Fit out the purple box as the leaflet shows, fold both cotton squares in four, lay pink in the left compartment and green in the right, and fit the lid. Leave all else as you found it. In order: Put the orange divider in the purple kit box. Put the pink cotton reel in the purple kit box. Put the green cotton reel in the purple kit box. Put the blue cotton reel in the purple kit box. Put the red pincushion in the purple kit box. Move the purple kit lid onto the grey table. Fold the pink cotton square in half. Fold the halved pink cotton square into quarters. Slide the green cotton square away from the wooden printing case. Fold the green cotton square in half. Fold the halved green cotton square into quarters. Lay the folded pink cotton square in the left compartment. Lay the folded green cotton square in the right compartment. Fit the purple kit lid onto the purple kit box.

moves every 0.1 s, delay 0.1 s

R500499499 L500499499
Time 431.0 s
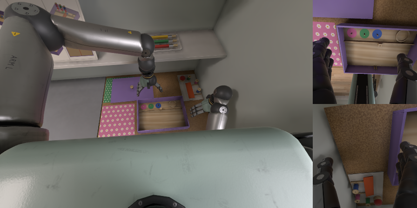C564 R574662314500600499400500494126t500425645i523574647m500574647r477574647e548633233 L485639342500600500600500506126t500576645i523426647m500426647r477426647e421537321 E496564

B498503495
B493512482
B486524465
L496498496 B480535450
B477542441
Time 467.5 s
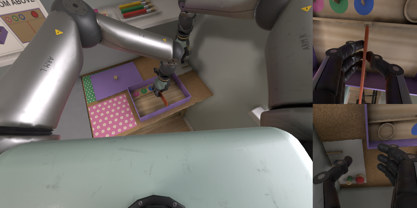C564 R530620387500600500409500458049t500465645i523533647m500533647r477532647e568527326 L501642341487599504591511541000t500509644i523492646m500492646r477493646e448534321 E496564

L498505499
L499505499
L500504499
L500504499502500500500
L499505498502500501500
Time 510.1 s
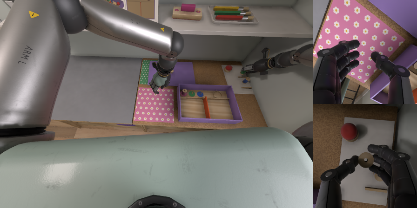C564 R652638384494585552599500512022t500481645i523514645m500521647r477514645e631541281 L500631341488599509590507544022t500521645i523481646m500481646r477481646e445524319 E496564

hold
Rt500505498i500501500r500501500
Rt500505499
hold
hold
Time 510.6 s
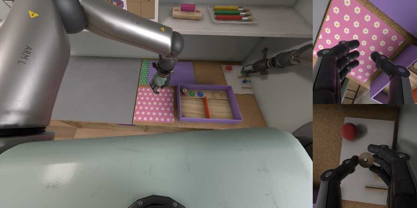C564 R652638384494585552599500512022t500481645i523515645m500521647r477515645e631541282 L500630342488599509590507544022t500521645i523481646m500481646r477481646e445524319 E496564

R484495492500504501500
R469492486500508502500
R460489483500510503500e512508474
R456489482500511503500t500505498m500492497e510513476
R455490481500511503500r500500501e508510480
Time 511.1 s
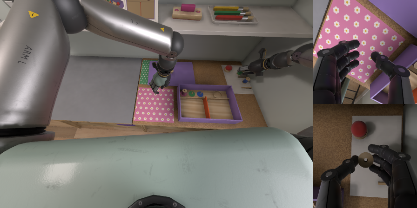C564 R639634379497585553600503500022t500481645i523515645m500521647r477515645e636543270 L500630341488599509590507544022t500521645i523481646m500481646r477481646e445524319 E496564

R453490482500511503500e505506486
R454491482500509502500e503503493
R452492482500506501500e501501497
R451494481
R450497480
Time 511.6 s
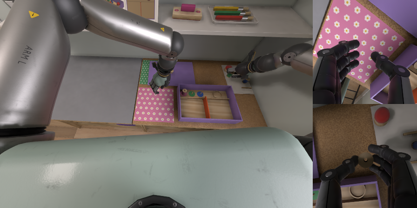C564 R614630370503584554599506484022t500481645i523515645m500521647r477515646e637545265 L500630342488599509590507544022t500521645i523481646m500481646r477481646e445524319 E496564

R450498480500499499500
R450497481500498498500
R450498481500497498500
R449498480500497498500
R450497480500498498500e487489533
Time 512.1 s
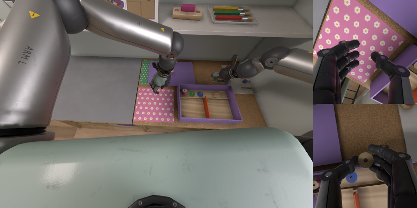C564 R587630360504584554599504487022t500481645i523515645m500521647r477515646e635544273 L500631342488599509590507544022t500521645i523481646m500481646r477481646e445524319 E496564

R449498480500498498500e482488539
R450498481500498498500e477489543
R453501481500498499500e473489545
R465512486500498499500
R479524492
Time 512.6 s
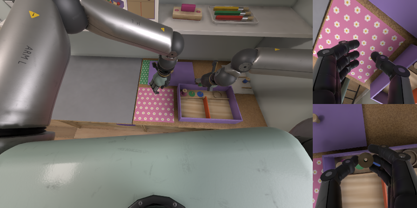C564 R562630350504584554600501491022t500481645i523515645m500521647r477515646e623538294 L500631342488599509590507544022t500521645i523481646m500481646r477481646e445524319 E496564

R491529496
R498526498
R500515498
hold
hold
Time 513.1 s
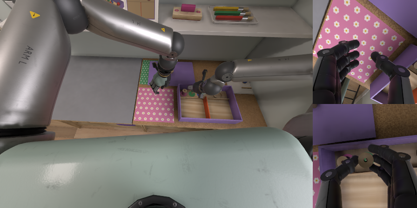C564 R558642348504584554600500491022t500481645i523515645m500521647r477515646e620544298 L500631341488599509590507544022t500521645i523481646m500481646r477481646e445524319 E496564

hold
hold
hold
R499499500
R499500500
hold
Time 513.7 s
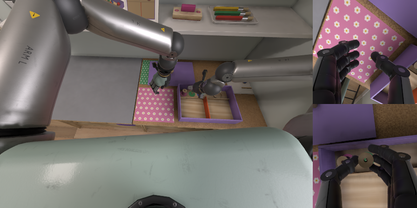C564 R558642348504584554600501491022t500481645i523515645m500521647r477515646e621544298 L500631342488599509590507544022t500521645i523481646m500481646r477481646e445524319 E496564

R499499499
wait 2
R500502499
R501505498
R501505498
R500505499
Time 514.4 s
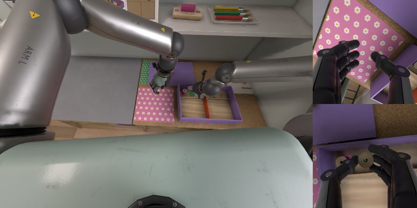C564 R559644348504584554600501491022t500481645i523515645m500521647r477515646e621545297 L500631342488599509590507544022t500521645i523481646m500481646r477481646e445524319 E496564

R499508499
R499510498
R498511498e501511500
R499511499e500512498
R500507499e500507498
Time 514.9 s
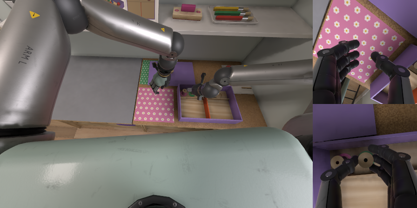C564 R559649348504584554600500491022t500481645i523515645m500521647r477515646e621548297 L500631342488599509590507544022t500521645i523481646m500481646r477481646e445524319 E496564

R499501499e500503499
hold
hold
Rt500504499m500493498
Rt500501500m500498500
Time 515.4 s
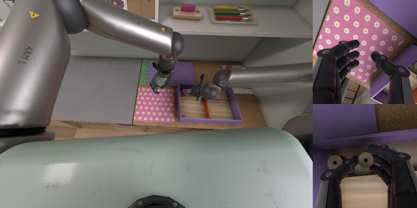C564 R559651348504584554600501491022t500481645i523515645m500521647r477515646e621550297 L500631342488599509590507544022t500521645i523481646m500481646r477481646e445524319 E496564

Rt500499500m500501500
Ri500501500r500501500
Rt500499500i500502500m500501500r500502500
Rt500499500
Rt500497500i500504500m500503500r500504500
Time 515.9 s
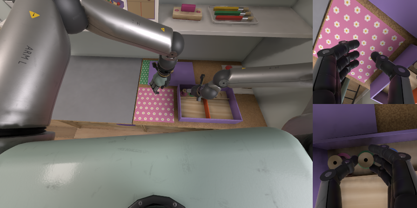C564 R559651348504584554600501491026t500479645i523516645m500523647r477516646e621550297 L500631342488599509590507544022t500521645i523481646m500481646r477481646e445524319 E496564

Rt500494500i500506501m500505500r500508501
Ri500507501m500504499r500507500
Rm500501499r500505500
Rm500499500r500503500
Ri500502501
